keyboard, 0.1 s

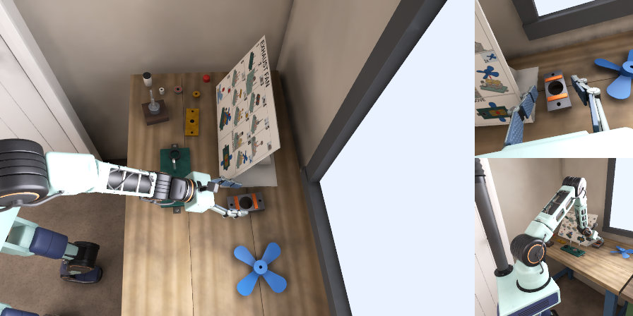R 83 979 388, 78 61 14, 18 0 -98, 79. Base. Camera 1058, 7 88 47, 100 -8 0

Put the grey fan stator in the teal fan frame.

> d5 f6 w1 x6
